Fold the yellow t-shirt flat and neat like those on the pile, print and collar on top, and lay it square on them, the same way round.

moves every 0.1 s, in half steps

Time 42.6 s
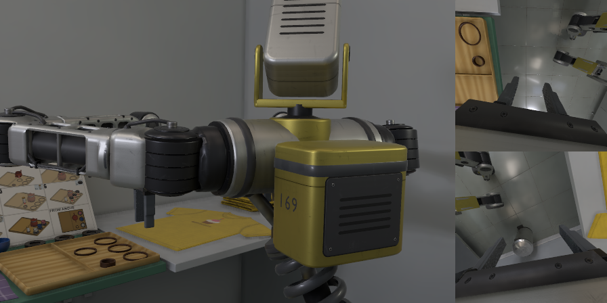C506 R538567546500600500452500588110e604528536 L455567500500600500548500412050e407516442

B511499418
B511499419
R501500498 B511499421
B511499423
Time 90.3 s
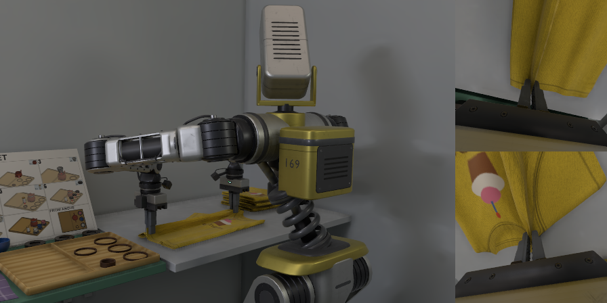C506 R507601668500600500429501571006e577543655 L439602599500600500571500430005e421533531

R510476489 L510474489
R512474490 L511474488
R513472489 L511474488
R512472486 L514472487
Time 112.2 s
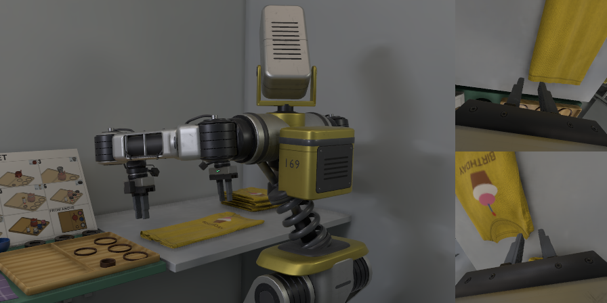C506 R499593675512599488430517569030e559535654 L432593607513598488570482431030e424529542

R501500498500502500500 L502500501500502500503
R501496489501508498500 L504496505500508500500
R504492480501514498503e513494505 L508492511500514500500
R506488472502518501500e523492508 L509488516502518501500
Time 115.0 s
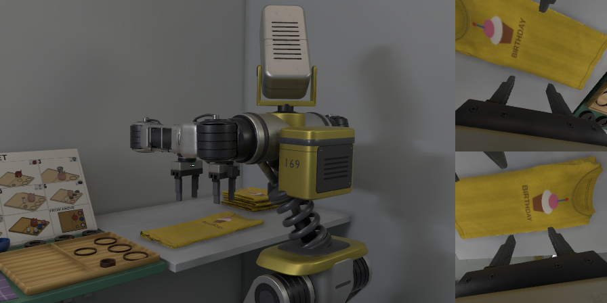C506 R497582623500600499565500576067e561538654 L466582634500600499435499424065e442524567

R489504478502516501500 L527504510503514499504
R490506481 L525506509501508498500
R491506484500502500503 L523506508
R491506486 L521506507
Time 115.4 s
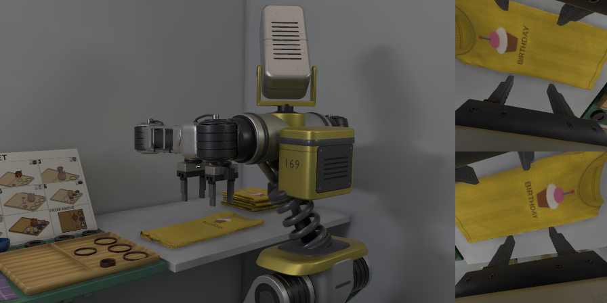C506 R495583619500600500570500571070e558539653 L471583636500600500429500429069e445525569

R491504486 L520506506
R495502493 L511504501
hold
L500500500
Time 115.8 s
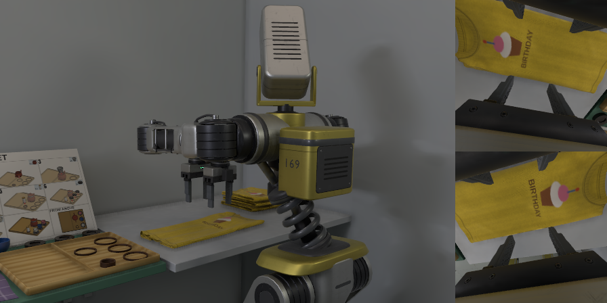C506 R494584617500600500570500571070e556540652 L474584637500600500429500429069e446525570

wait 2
R498500499 L498500499 B500500499
L496500498 B500500497
R496500498500498500500 L496500498500498500500 B500500495
R496500498 L495500497 B500500493
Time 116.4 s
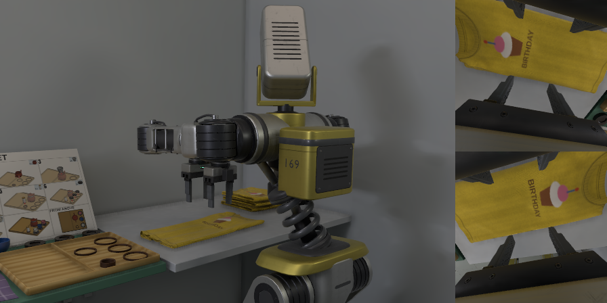C506 R494584618500600500571500571070e556540652 L474584638500600500429500429069e446525571

R495500497500498500500 L494500494500498500500 B500500490
R493500496500498500500 L490500493500498500500 B500500488
R490500493500496500500 L489500492500496500500 B500500487
R489500492500496500500 L485500490500494500500 B500500486
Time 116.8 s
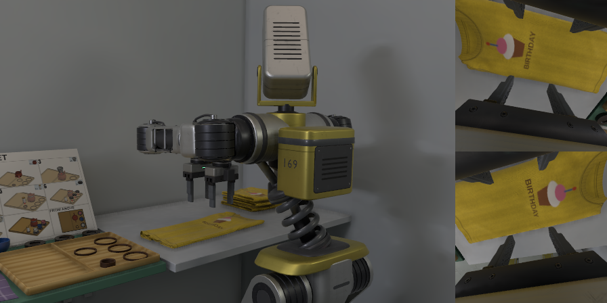C506 R495584618500600500572500570070e558540651 L476584638500600500428500430069e445525573

R486500493500496500500 L481500488500494500500 B500500484
R484500492500494500500 L480500487499494502500 B500500482
R482500491500494500500 L478500486499494502500 B500500480
R481500488500492500500 L476500485500494500500 B500500479
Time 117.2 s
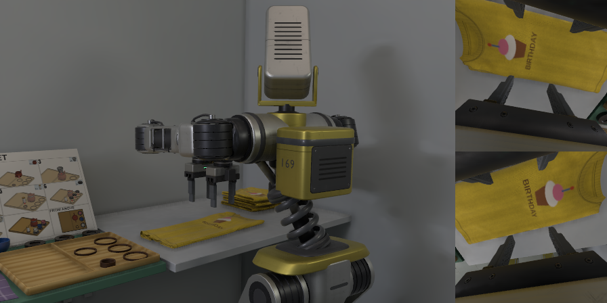C506 R496584619500600500573500569070e561540649 L477584639499600500427499431069e444525575

R480500487500492500500 L475500482500494500500 B500500478
R478500486500492500500 L472500481500492500500 B500500478
R475500487500492500500 L470500480500492500500 B500500477
R473500486500492500500 L470500480500492500500e474494477 B500500477
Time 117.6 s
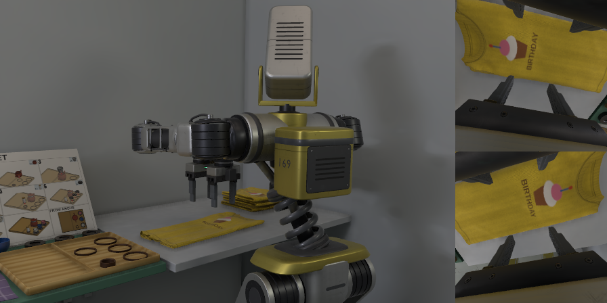C506 R496584619500600500573500568070e563540646 L477584640500600500427500432069e441525578

R476500485500492500500 L470500480500490500500e474492477 B500500476
R476500485500490500500 L468498479500490500500 B500500476
R474500484500490500500 L468500479498492499500 B500500476
R474500484500490500500 L466500480500492500500 B500500477
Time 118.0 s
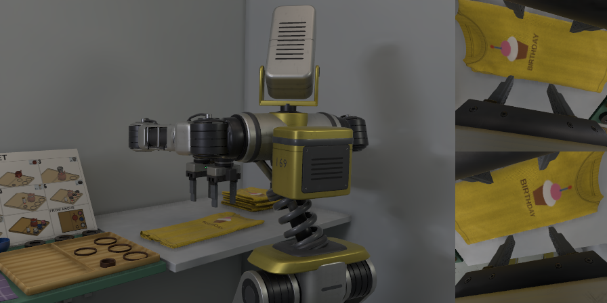C506 R497584619501600500573500568070e564539642 L478584640500600500426500432069e438525580

R473500486502492501500 L467502478500490500500 B500500477
R473500486502492501500 L468500479500490500500 B500500478
R474500484500492500500 L470500480500492500500 B500500478
R476500485499490502500 L470500480500492500500 B500500480
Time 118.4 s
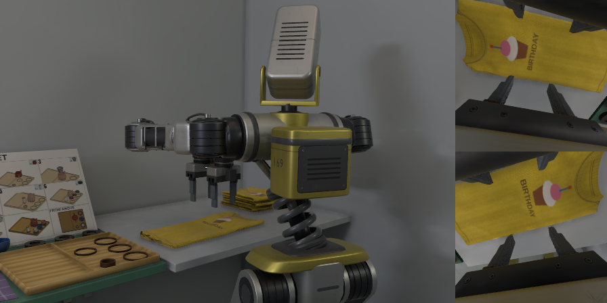C506 R497584619500600500573500568070e565539639 L478584640500600500426500432069e435525582

R478500486499490502500 L470500480498492499500 B500500481
R477500488500492500500 L471500482498492499500 B500500482
R477500488500494500500e476490494 L474500484500492500500 B500500484
R481500488500494500500 L476500485500492500500 B500500486
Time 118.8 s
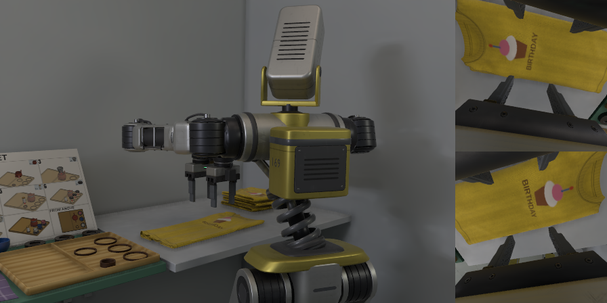C506 R496584619500600500573500569070e566538636 L477584639500600500427500431069e432525583

R483500489500494500500 L477500483500494500500 B500500487
R484500492500494500500 L480500487500494500500e484494483 B500500489
R486500493500494500500 L483500489500494500500e487490486 B500500491
R488500493500496500500 L485500490 B500500493
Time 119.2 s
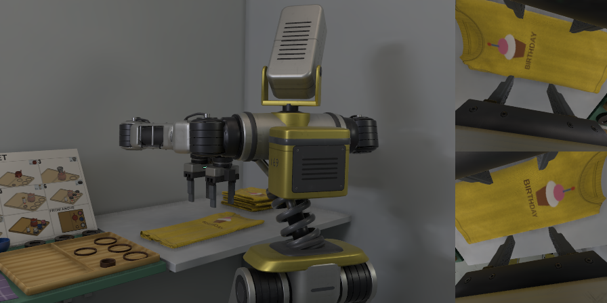C506 R495584618500600500572500570070e565537634 L476584639500600500428500431069e430524583

R489500494500496500500 L487500491499498502500 B500500495
R491498495 L489498494500496500500
R491500491500496500500 L489500492500496500500 B500500499
R492500489 L490500485 B502500497
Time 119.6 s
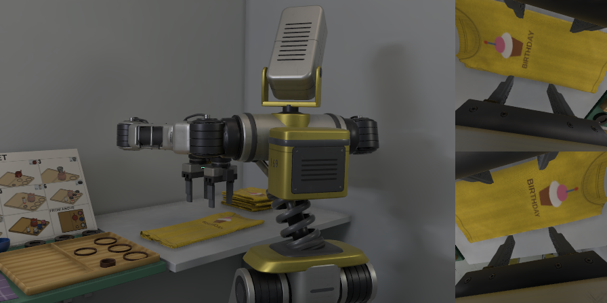C506 R494584617500600500570500571070e564537633 L474584637500600500429500429069e429524582

R497500485500498500500 L493500483500498500500 B505500494
R499500481500498500500 L499500481500498500500 B509500492
R499500477500498500500 L497500476500496500500 B511500490
R499500472500498500500 L495500470 B512500487
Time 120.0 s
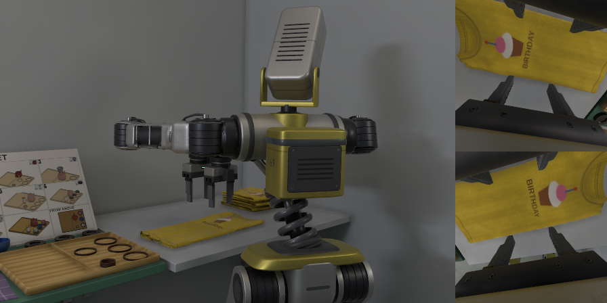C506 R494584618500600500571500570070e564538635 L475584638500600500429500430069e426524584

R497502467500496500500 L495500466500496500500 B513500485
R495502466500496500500 L493500462 B515500485
R494500465500494500500 L489502460498496499500 B515500485
R494500465500494500500 L489502460498494499500 B514499486
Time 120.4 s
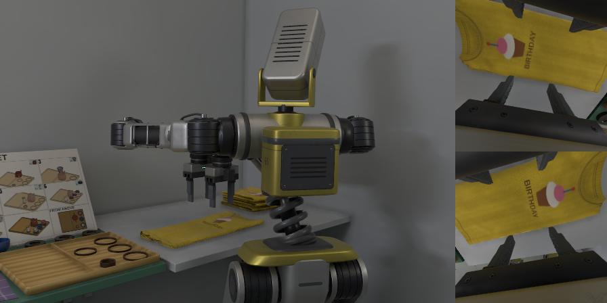C506 R495584619500600500572500569070e564539639 L476584639500600500428500431069e422524590

R493500467500494500500 L490500463500494500500 B512499487
R493500471 L490498468500496500500 B511500488
R491500475498496499500 L487500473500496500500 B509500490
R490500481498496499500 L486500479500496500500 B506500494
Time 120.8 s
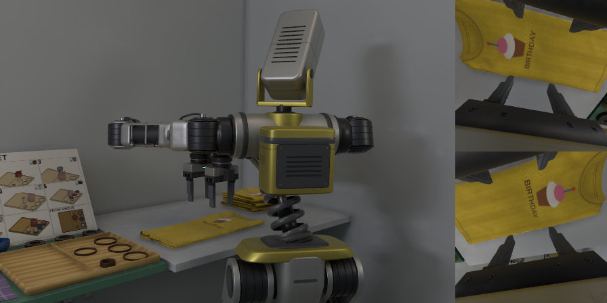C506 R495584618500600500572500570070e563539641 L475584639500600500428500431069e419524593

R492500489500496500500 L490500485499496502500 B503500497
R495500493 L492500489499496502500
R496500495500498500500 L494500494
R496500498500498500500 L496500498
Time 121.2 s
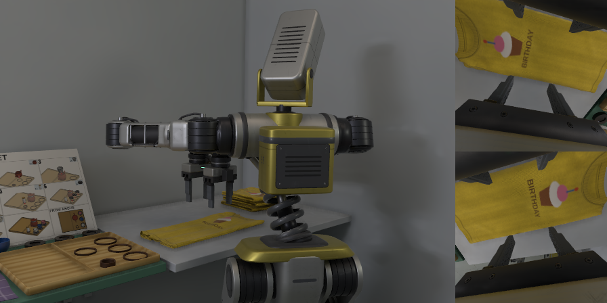C506 R494584617500600500571500571070e561539641 L474584637499600500429499429069e418524593

L498500499
hold
hold
R496506500 L495508497500498500500
R492514498500498500500 L492516494
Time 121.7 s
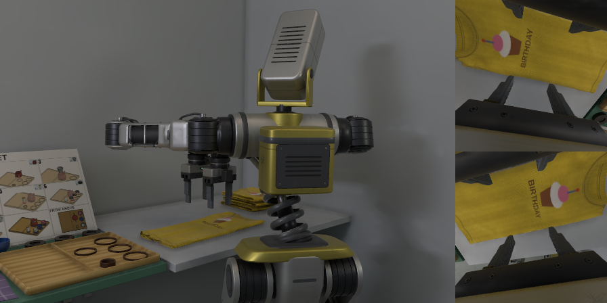C506 R493585618500600500570500571070e561539641 L473585637499600500430499429069e418524592

R492522498 L496522495501498498500
R496524498 L500524500
R500528500 L500528500
R500530500 L500530500
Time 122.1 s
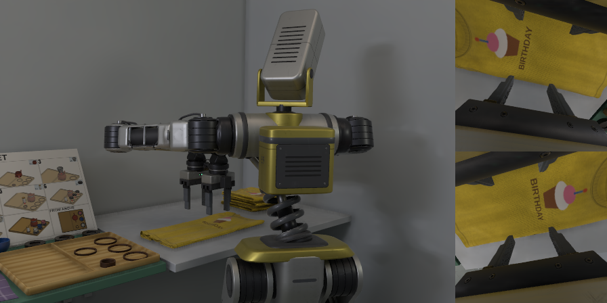C506 R492591617500600500570500572070e560542640 L473591636500600500430500428069e417527591

R500532500 L500532500
R500532500 L500532500
R500532500 L500532500
R502532501 L500532500
